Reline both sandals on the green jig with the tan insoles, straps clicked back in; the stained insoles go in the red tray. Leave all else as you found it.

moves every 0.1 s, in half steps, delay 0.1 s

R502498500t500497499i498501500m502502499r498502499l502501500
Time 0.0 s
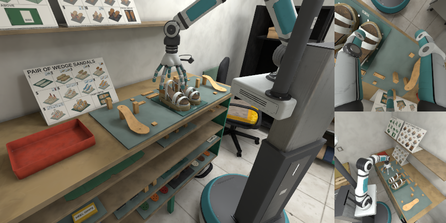C530 R505581467500600500408500461158t500410647i585472647m553573647r447573647l415472647e593467454

Rt500483490i496501501m506509494r494509494l504501501
Rt500481489i487504504m507510494r493510494l513504504
Rt500482488i487504504m507510493r493510493l513504504
Rt500484487i487504503m507510492r493510492l513504503
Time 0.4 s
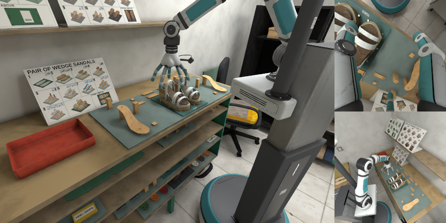C530 R505581467500600500408500461158t500394638i578474649m558581642r442581642l422474649e593467454

Ri491503502m506509493r494509493l509503502
Ri494502500m506509492r494509492l506502500
Rt500498498i495502500m506508492r494508492l505502500
R504498499i496502500l504502500
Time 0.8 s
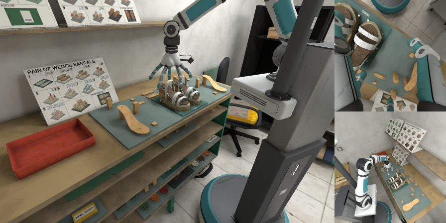C530 R505581467500600500408500461158t500381627i567478651m565591634r435591634l433478651e593467454

Ri495502500l505502500
Ri495502500m501501499r499501499l505502500
hold
Ri496501499l504501499
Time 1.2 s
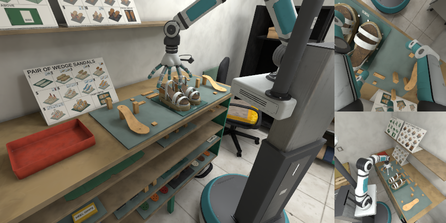C530 R505581466500600500408500461158t500381627i561480651m568595630r432595630l439480651e593467454

Ri497501499l503501499
Ri497501499l503501499
Ri496501499l504501499
R504496499i496501499l504501499
R506496499i496501499l504501499
Ri496501499l504501499
Ri496501499l504501499
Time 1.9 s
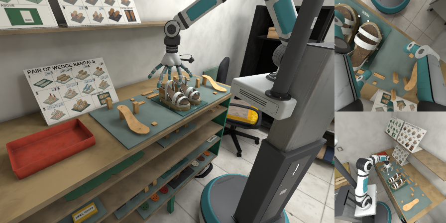C530 R506581466500600500408500461158t500381627i554483649m569595629r431595629l446483649e593466454

Ri496501499l504501499
Ri497501498l503501498
Ri497501499l503501499 B499505500
B498512500
B496520500
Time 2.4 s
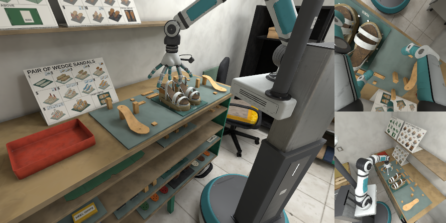C530 R504581465500600500408500461158t500381627i549484647m569595629r431595629l451484647e591467453

B494527500
B493533500
B492539500
B492543500
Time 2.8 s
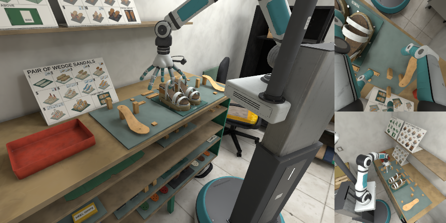C530 R494581458500600500408500461158t500381627i548484647m569595629r431595629l452484647e583467447

B491546500
B491547500
B491548500
B491547500
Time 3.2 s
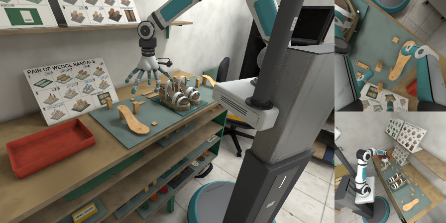C530 R477581447500600500408500461158t500381627i548484647m569595629r431595629l452484647e566467436

B491544500
B492540500
B493535500
B494530500
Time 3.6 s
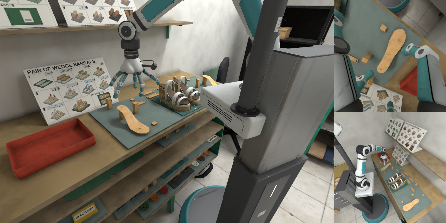C530 R459581435500600500408500461158t500381627i548484647m569595629r431595629l452484647e547466423

B495523500
B497515500
B499507500
hold
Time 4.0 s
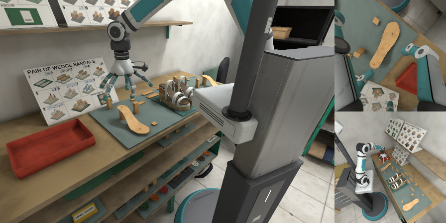C530 R453581431500600500408500461158t500381627i548484647m569595629r431595629l452484647e542466419

hold
hold
hold
hold
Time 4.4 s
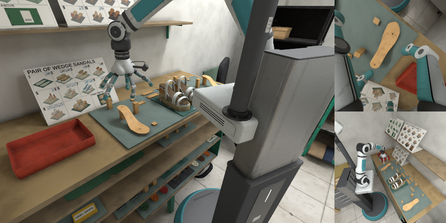C530 R454581431500600500408500461158t500381627i548484647m569595629r431595629l452484647e541466419

hold
hold
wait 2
Re502510500
R502496500e506518499
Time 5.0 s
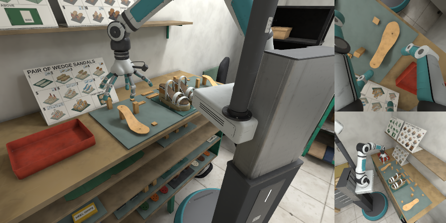C530 R454581431500600500408500461158t500381627i548484647m569595629r431595629l452484647e541466419

Re510522498
Re510526498
Re510530498
Re512532497
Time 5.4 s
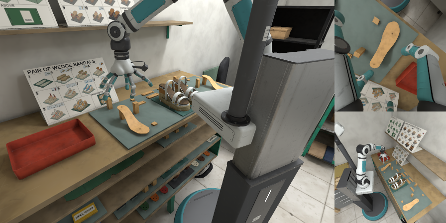C530 R453581431500600500408500461158t500381627i548484647m569595629r431595629l452484647e544472418

Re512534497
Re512536497
Re510534498
Re508534498
